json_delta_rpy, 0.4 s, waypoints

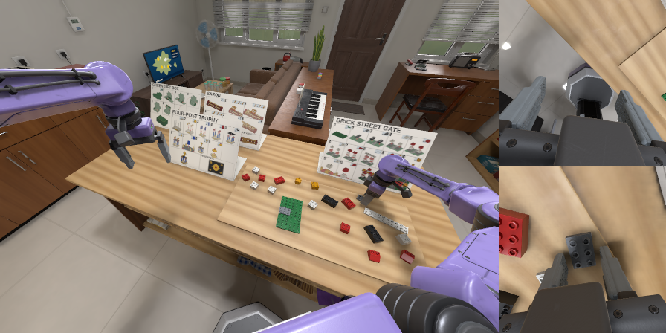R 422 -650 28, 0 0 -100, 55 -83 0, 45. L 560 177 335, 0 0 -100, 0 -100 0, 94. Base. Camera 129 -21 670, 69 -18 -70, -25 -97 0

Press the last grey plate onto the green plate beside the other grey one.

{"right": {"position": {"x": 1.0, "y": 3.9, "z": 6.0}, "grip": 0.00}, "left": {"position": {"x": 0.0, "y": 0.4, "z": -0.1}}}
